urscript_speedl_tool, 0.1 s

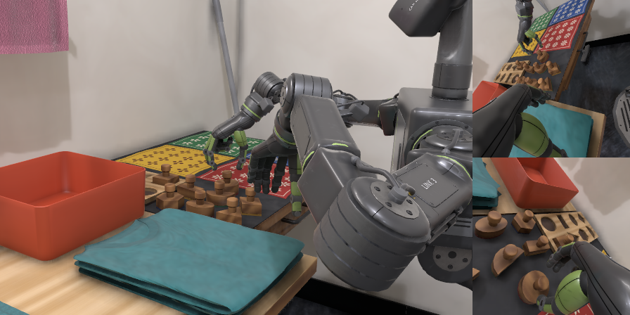R -15 366 1229, -1 100 -1, -100 -1 -4, 47, tips 15 16 124, 23 78 125, 6 78 125, -10 40 66, -22 39 60. L 91 309 843, 0 100 0, 29 0 -96, 96, tips 15 12 123, 21 -106 124, 4 -106 125, -13 -107 122, -28 -104 102. Base. Camera 1201, 1 27 96, 100 -2 0

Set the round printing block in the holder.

speedl(in_tool([-0.002, 0.001, 0.066, 0.00, 0.00, 0.00]), a=5) # right
rq_move(130) # right
set_thumb([0.000, 0.000, 0.000]) # right
set_index([0.000, 0.000, 0.000]) # right
set_middle([0.000, 0.000, 0.000]) # right
set_ring([0.000, 0.000, 0.000]) # right
set_little([0.000, 0.000, 0.000]) # right
speedl(in_tool([0.000, 0.000, 0.000, 0.00, 0.00, 0.00]), a=5) # left
rq_move(0) # left
set_thumb([0.000, 0.000, 0.000]) # left
set_index([0.000, 0.000, 0.000]) # left
set_middle([0.000, 0.000, 0.000]) # left
set_ring([0.000, 0.000, 0.000]) # left
set_little([0.000, 0.000, 0.000]) # left
set_base([0.000, 0.000, 0.00])
